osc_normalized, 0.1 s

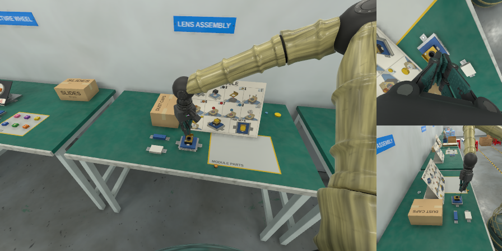R 698 -153 141, 11 -4 -99, -20 98 -7, 2. Base. Camera 132 -21 666, 73 -19 -65, -25 -97 0

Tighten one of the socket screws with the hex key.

[0.013, 0.008, -0.001, 0.042, 0.019, -0.333, 0.99, 0.000, 0.000, 0.000]
